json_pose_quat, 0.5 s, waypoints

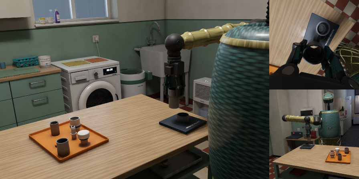R 482 -318 180, 0 1 -100, -99 16 0, 55. Base. Camera -33 770 561, 54 -79 -29, -83 -55 -4
{"arm": {"position": [0.482, -0.318, 0.180], "rotation": [0.003, -0.647, 0.763, 0.003], "gripper": 0.055}, "base": [0.000, 0.000, 0.000]}

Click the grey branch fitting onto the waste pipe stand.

{"arm": {"position": [0.451, -0.357, 0.154], "rotation": [-0.004, -0.611, 0.792, 0.002], "gripper": 0.045}}
